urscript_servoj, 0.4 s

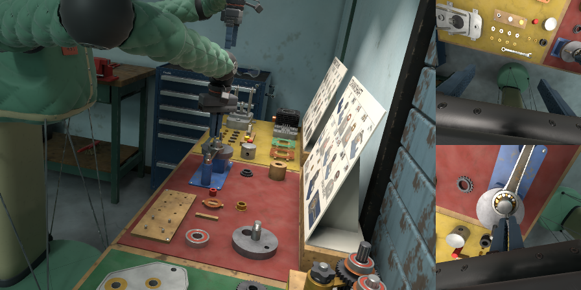R joints 102 37 -108 117 -87 76 -47, 663 -76 117, -1 0 -100, -82 -57 1, 5. L joints 108 54 -87 120 -73 100 -113, 635 226 362, 0 0 -100, 0 -100 0, 110. Torso joints 684. Base. Camera 847 -1135 475, -15 93 -35, 97 20 11
servoj([1.7759, 0.6507, -1.8931, 2.0423, -1.5167, 1.3254, -0.8223]) # right
rq_move(244) # right
servoj([1.8816, 0.9504, -1.5161, 2.0861, -1.2659, 1.7445, -1.9732]) # left
rq_move(0) # left
set_torso([0.684])
set_base([0.000, 0.000, 0.0000])

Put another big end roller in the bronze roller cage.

servoj([1.7547, 0.6484, -1.9029, 2.0387, -1.5427, 1.3107, -0.8181]) # right
rq_move(255) # right
set_base([0.000, 0.000, 0.0003])
